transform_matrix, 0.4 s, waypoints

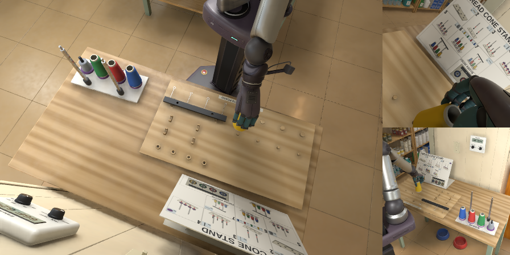R 404 326 163, 1 0 -100, 79 61 0, 37, tips 15 20 124, 21 73 125, 3 72 125, -12 67 121, -27 69 110. Base. Camera 764 361 871, -27 -20 -94, -65 76 2
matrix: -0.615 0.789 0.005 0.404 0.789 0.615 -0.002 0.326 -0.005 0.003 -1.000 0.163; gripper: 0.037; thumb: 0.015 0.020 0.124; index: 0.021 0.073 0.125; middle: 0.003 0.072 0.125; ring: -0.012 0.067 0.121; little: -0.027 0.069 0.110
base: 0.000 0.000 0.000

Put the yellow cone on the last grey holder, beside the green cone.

matrix: -0.434 0.901 0.002 0.439 0.901 0.434 -0.001 0.166 -0.002 0.001 -1.000 0.207; gripper: 0.023; thumb: 0.016 0.033 0.122; index: 0.020 0.063 0.123; middle: 0.004 0.068 0.123; ring: -0.013 0.067 0.121
